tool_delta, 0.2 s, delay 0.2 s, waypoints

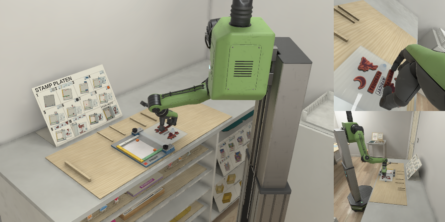R 19 1012 1631, -1 100 4, 68 -2 74, 24, tips 16 20 106, 17 74 107, 7 45 63, -11 44 55. Base. Camera 1067, 1 49 87, 100 -2 0

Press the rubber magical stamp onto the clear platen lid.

R499497522502498502485t500505499i501495498m500500500r500500500
